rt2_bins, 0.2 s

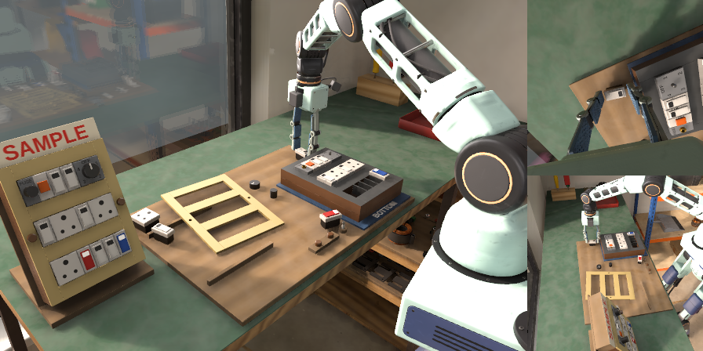R 550 -364 57, 0 0 -100, -94 33 0, 54. Base. Camera -5 668 611, 48 -73 -49, -83 -56 2

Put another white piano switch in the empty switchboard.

0 128 128 128 127 128 128 189 128 128 128
